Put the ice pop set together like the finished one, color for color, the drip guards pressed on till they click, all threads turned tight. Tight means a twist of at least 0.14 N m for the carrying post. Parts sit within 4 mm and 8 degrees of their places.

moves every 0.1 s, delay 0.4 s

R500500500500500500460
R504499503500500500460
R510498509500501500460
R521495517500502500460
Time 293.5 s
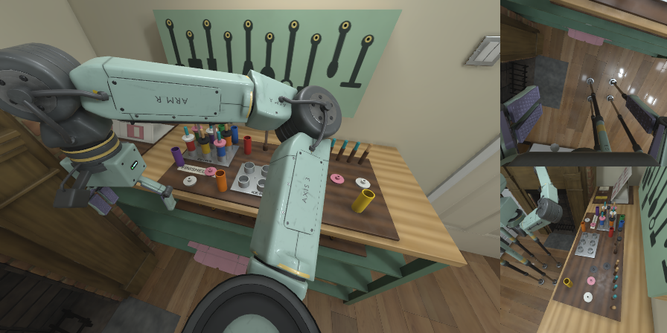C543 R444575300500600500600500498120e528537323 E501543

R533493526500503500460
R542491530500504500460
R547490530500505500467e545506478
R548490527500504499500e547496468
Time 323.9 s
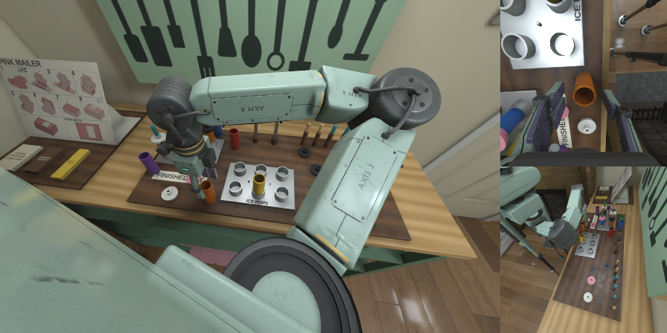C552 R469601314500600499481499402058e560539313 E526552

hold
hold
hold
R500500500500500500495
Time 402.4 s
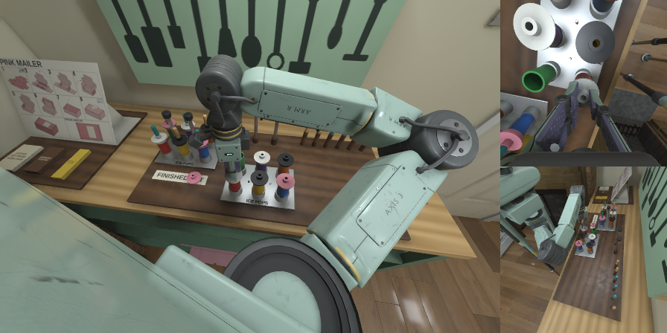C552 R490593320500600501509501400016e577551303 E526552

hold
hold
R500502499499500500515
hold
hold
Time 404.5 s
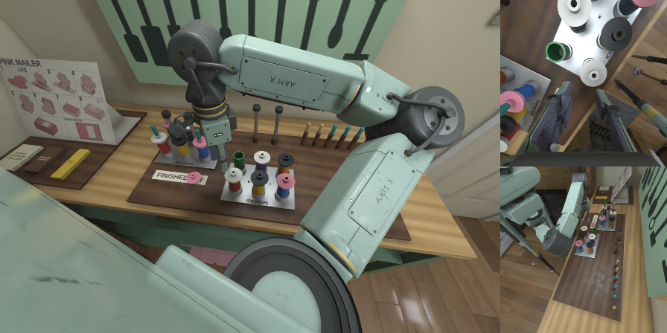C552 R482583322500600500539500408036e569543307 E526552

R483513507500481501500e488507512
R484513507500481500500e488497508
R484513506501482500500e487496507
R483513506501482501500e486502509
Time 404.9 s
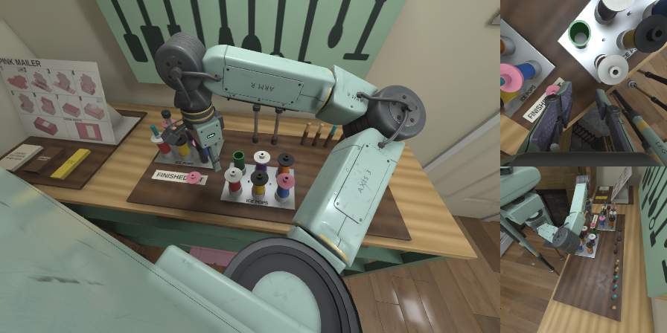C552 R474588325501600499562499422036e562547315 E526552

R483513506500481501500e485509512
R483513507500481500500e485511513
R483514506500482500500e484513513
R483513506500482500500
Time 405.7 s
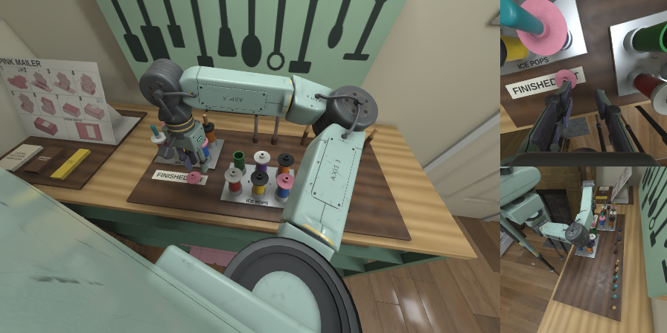C552 R460599330500600499594499465036e550552324 E526552

R491509504500489500500
R495506503500494501500
hold
hold
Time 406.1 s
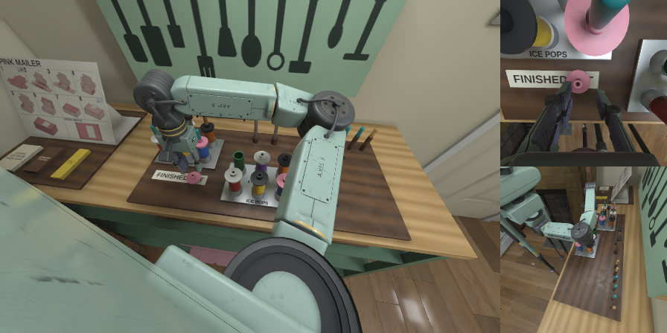C552 R453605333500600500600499491036e543557329 E526552

hold
hold
R500508499
R500517499
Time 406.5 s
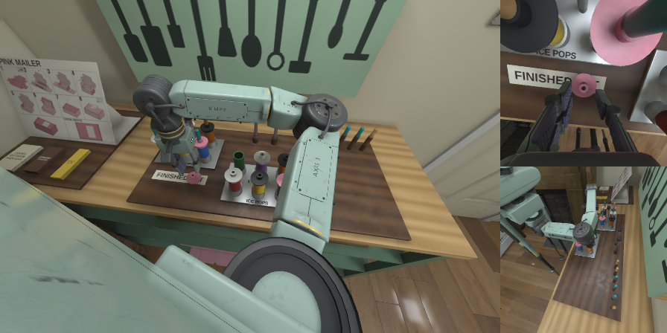C552 R452607334500600500600500498036e541559330 E526552

R500521499
R500520499500500500464
R500513499
hold
hold
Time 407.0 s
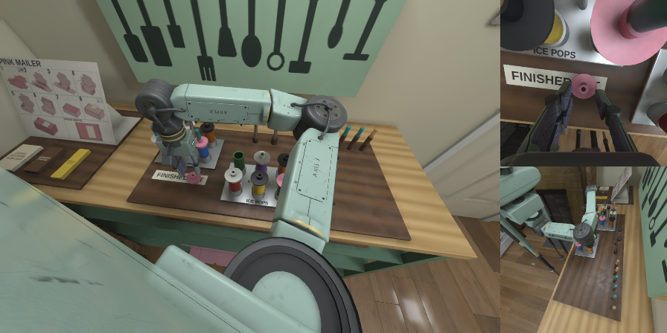C552 R452610334500600500600500498036e541561330 E526552

R500500500
hold
hold
hold
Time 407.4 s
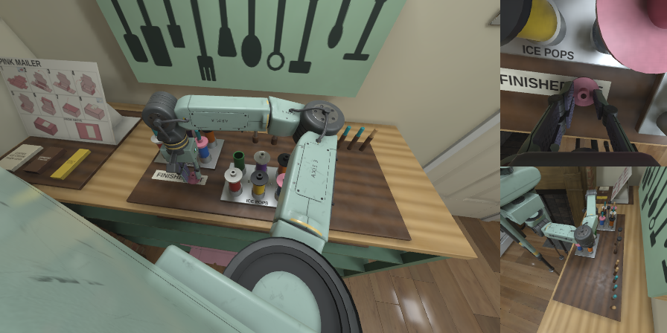C552 R452616333500600500600500498026e542563330 E526552

hold
R500493500
R500483500
R503469501
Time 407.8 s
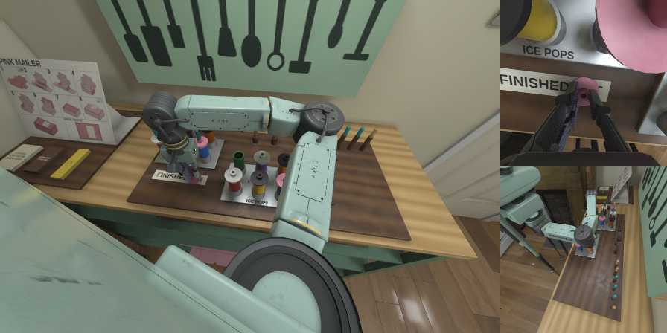C552 R452616333500600500600500498016e542563330 E526552

R507458502500501499500
R518455506497503500500e513468487
R529460509494504500500e523471482
R539469512493506500500
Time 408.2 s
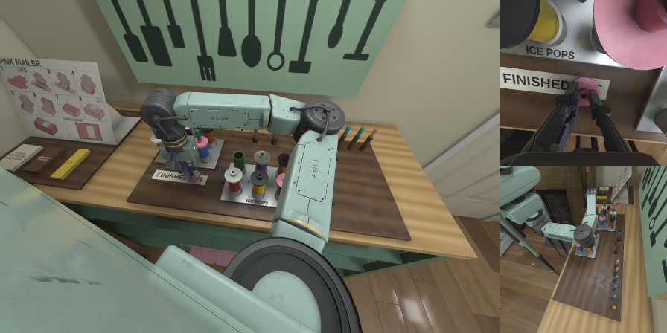C552 R452613333500600500600500498016e541562330 E526552

R546477514492507500500e534489478
R550484515492507500500e535487474
R550487515493507500500e533493475
R550489514493507501500
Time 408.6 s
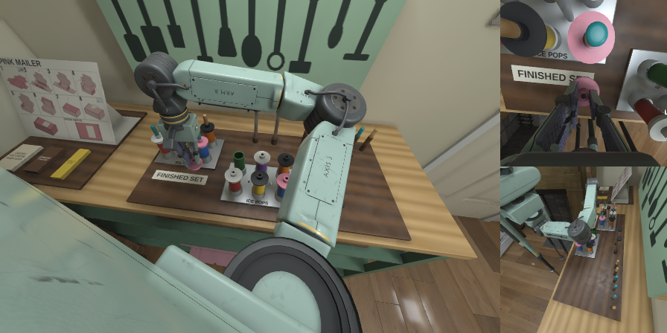C552 R459596336500600496600500495016e547551326 E526552

R546492514493506501500e524499480
R534497511493504501500e515491483
R522501507494503500500e507493490
R510503503496502500500e502499497
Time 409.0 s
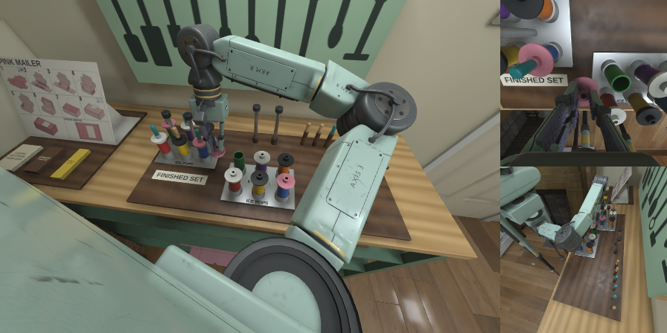C552 R479587341498599486599500485016e561547316 E526552

hold
hold
R499500500
hold
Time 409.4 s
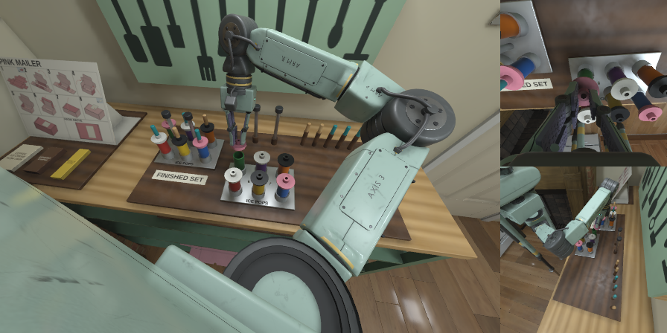C552 R494586346494597476598500478016e568546309 E526552

hold
R498503495
R497506490
R497507489
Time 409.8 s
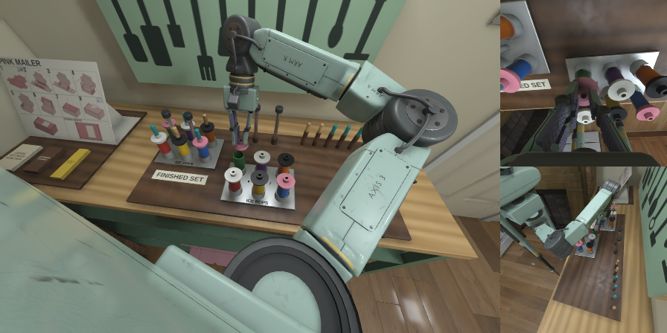C552 R494586346494597475597500477016e569546309 E526552

R498506491
R499505494
R500504497
R500503498
R499503498502500500500
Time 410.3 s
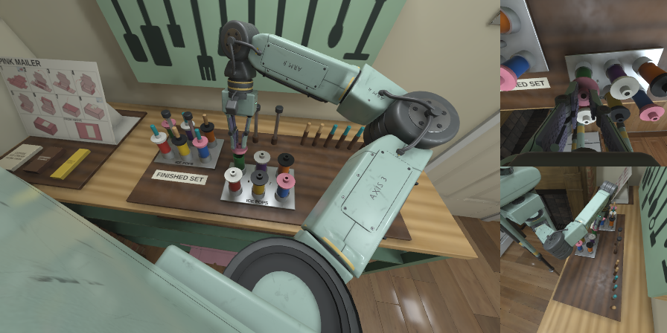C552 R493588343494597475597500477016e570546308 E526552

R499502497505500499500
R499501496508500498500
R499502496511500497500
R500503496512500497500
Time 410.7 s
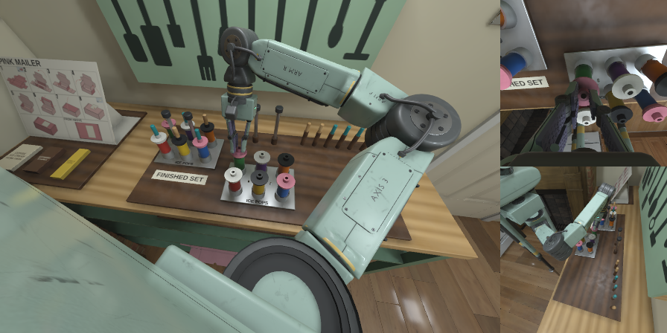C552 R493590341494597475597500477016e570547307 E526552

R500504497512500498500
R499505498510500498500
R499504499506500499500
hold
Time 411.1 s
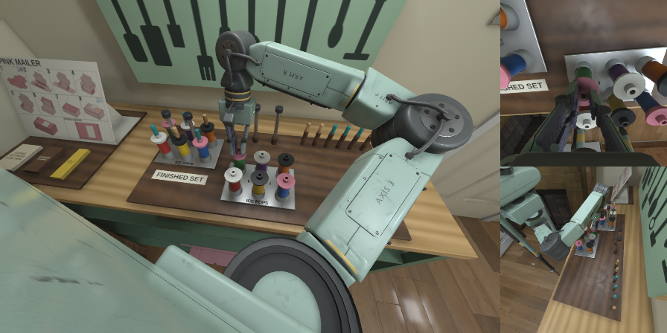C552 R493591340497599485597500477016e572545305 E526552

hold
R500508501
R500512501
R501515500
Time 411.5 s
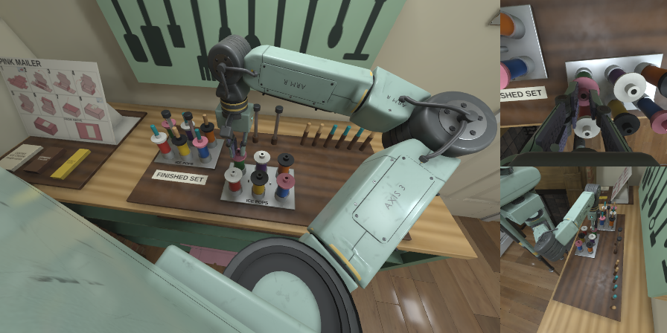C552 R492591339500600500597500477016e574543302 E526552

R501518500
hold
R500515500
R500509501
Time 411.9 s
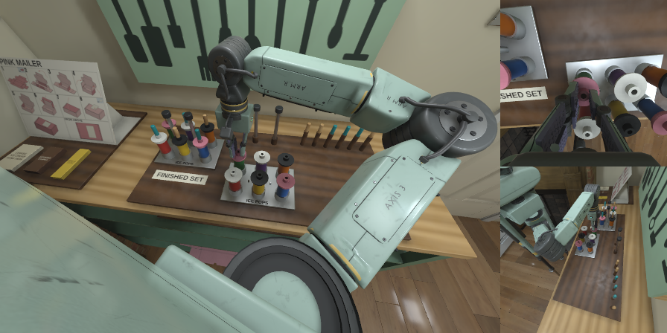C552 R492592339500600501597501477016e574543302 E526552

R500503501
R500502500499500500500
hold
R500502500
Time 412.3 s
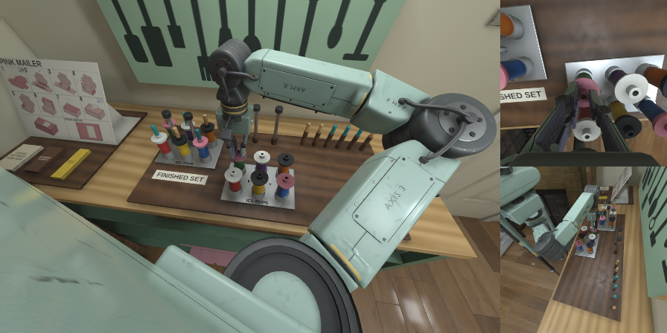C552 R492593339500600501597500477016e574544302 E526552

hold
R500502500499500500514
hold
hold
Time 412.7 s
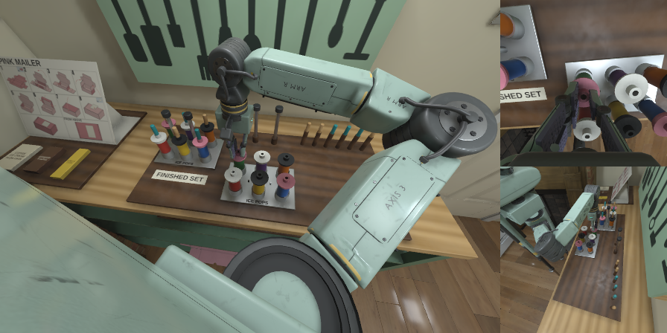C552 R492592339500600500597500477016e574543302 E526552

hold
hold
hold
R500501500
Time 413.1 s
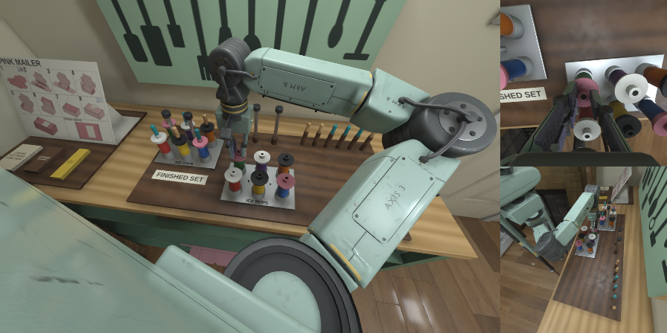C552 R492592339500600500597500477024e574543302 E526552

R500495501
R501486501
R502472501
R505462503500501500500
R514462509500504500500
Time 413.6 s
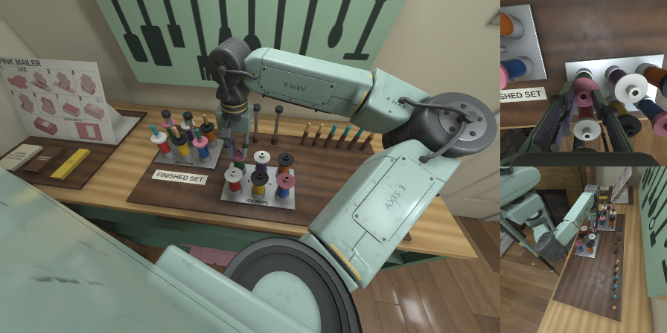C552 R492592339500600500597500477029e574543302 E526552

R524470514500508500500e503487487
R534485520500511500500
R540497525500512499500
R544505527500513499500
